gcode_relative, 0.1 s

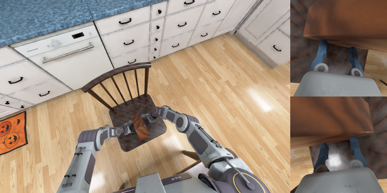R 353 -42 534, -13 58 -80, 98 22 0, 55. L 328 66 534, 14 -59 -80, -98 -22 0, 55. Base. Head -12 68. Camera 215 -12 1418, 37 -8 -93, -21 -98 0

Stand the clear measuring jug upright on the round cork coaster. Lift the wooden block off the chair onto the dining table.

T1 G91 G1 X-0.2 Y-0.9 Z5.0 A0.0 B0.0 C0.0 S55.2
T2 G91 G1 X0.0 Y0.0 Z4.0
